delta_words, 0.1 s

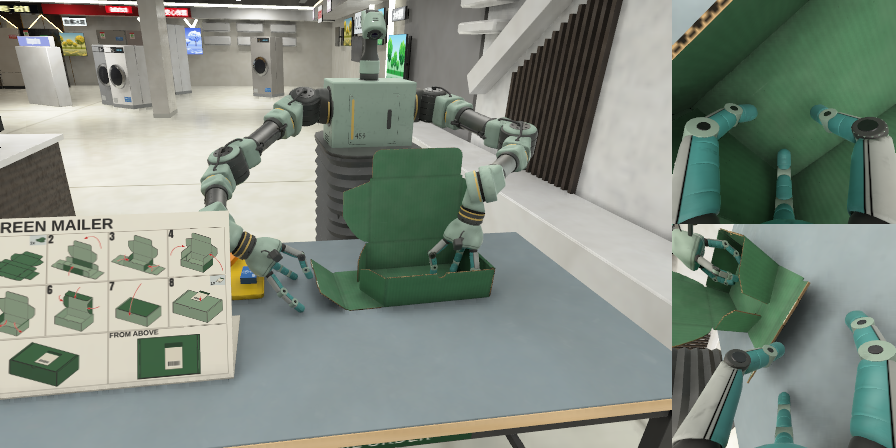R -64 506 875, 81 56 15, -56 83 -11, 98, tips 0 -8 146, 71 41 147, -71 41 147. L 298 531 945, -19 98 -1, -98 -19 -6, 69, tips 0 42 146, 37 -21 147, -37 -21 146. Base. Camera 553, 1 39 92, 100 -2 0

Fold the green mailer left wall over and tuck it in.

R right 38 down 3 away 6 tipnear 1 tipleft 3 open 1t500500500i500500500m500500500 L down 17 away 1 tipleft 1 open 12t500500500i513491502m497502502 B500500500
